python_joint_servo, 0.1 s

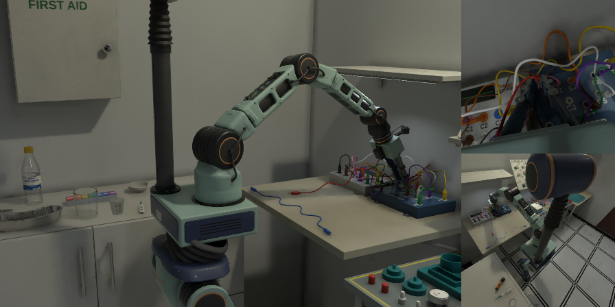R joints -13 52 -10 73 6 25 5, 786 78 69, 53 -1 -85, -1 -100 0, 20. Torso joints 372. Base. Camera -483 -1178 555, 41 88 -23, 91 -42 0
arm.servo_j([-0.234, 0.899, -0.176, 1.266, 0.099, 0.428, 0.094])
arm.gripper.move(0.020)
torso.move(0.372)
base.move(0.000, 0.000, 0.000)

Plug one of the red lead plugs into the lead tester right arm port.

arm.servo_j([-0.234, 0.898, -0.176, 1.266, 0.099, 0.430, 0.095])
arm.gripper.move(0.021)
